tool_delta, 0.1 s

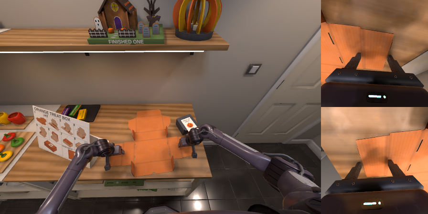R 172 769 384, -7 97 25, -99 -4 -13, 80. L -283 768 324, 2 96 26, -99 6 -13, 80. Base. Head -7 46. Camera 785, 0 72 69, 100 0 0

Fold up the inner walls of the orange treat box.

R502506502500500500499 L500490501500500500499 B500500500
